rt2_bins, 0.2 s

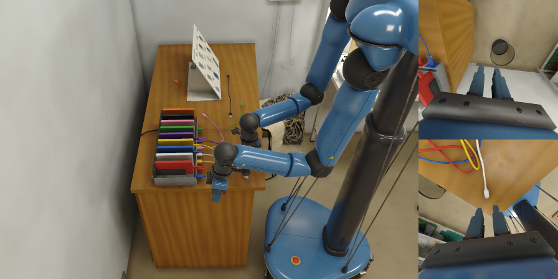R 362 56 838, -7 4 -100, -53 -85 0, 22. L 465 293 904, 13 2 -99, -12 99 1, 20. Base. Camera 342 1067 1915, 13 -72 -68, -99 -17 -1

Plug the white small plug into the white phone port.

0 128 129 105 127 127 121 196 128 128 128 128 128 128 200 128 128 128
